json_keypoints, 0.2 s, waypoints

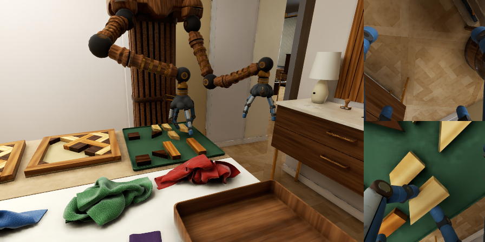R 570 -63 66, 0 0 -100, 9 100 0, 34, tips 0 -26 178, 127 0 172, 0 27 178, -128 0 172. L 680 393 117, 0 0 -100, 0 -100 0, 195, tips 0 110 179, 110 0 179, 0 -110 179, -110 0 179. Base. Camera 1557 -540 466, -85 41 -32, 43 90 1
{"right": {"points": [569.4, -63.8, 186.3, 567.2, -90.3, 66.2, 572.2, -36.6, 66.4], "thumb": [0.0, -26.2, 178.2], "index": [126.7, 0.0, 172.2], "middle": [-0.2, 27.4, 178.2], "ring": [-127.6, 0.0, 171.8]}, "left": {"points": [680.2, 393.2, 236.8, 679.9, 285.4, 116.9, 680.0, 500.8, 116.7], "thumb": [0.0, 109.7, 178.8], "index": [109.7, 0.0, 178.8], "middle": [0.0, -109.8, 178.8], "ring": [-109.8, 0.0, 178.8]}, "base": [0.0, 0.0, 0.000]}

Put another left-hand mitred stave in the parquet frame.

{"right": {"points": [558.2, -135.1, 196.3, 554.0, -154.5, 76.3, 561.3, -116.0, 76.3], "thumb": [0.0, -15.6, 172.8], "index": [124.5, 0.0, 173.4], "middle": [-0.2, 10.8, 169.9], "ring": [-124.6, 0.0, 173.7]}, "left": {"points": [680.1, 392.9, 237.0, 679.9, 285.2, 117.0, 680.2, 500.6, 116.9]}, "base": [0.6, 0.6, 0.000]}
